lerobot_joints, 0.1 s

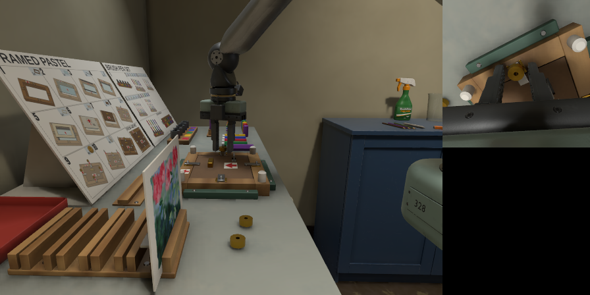R joints 69 46 29 97 -30 44 -94, 404 -407 44, 0 0 -100, -93 38 0, 30. Torso joints 514. Base. Camera 392 326 219, 2 -97 -23, -100 -2 0
{"j1.pos": 68.9, "j2.pos": 46.4, "j3.pos": 28.9, "j4.pos": 97.1, "j5.pos": -29.9, "j6.pos": 44.3, "j7.pos": -93.5, "grip.pos": 28, "t1.pos": 513.9, "forward.pos": 0.0, "left.pos": 0.0, "turn_left.pos": 0.0}

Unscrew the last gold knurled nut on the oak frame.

{"j1.pos": 64.0, "j2.pos": 44.8, "j3.pos": 21.8, "j4.pos": 97.2, "j5.pos": -22.7, "j6.pos": 42.5, "j7.pos": -70.3, "grip.pos": 28, "t1.pos": 513.9, "forward.pos": 0.0, "left.pos": 0.0, "turn_left.pos": 0.0}
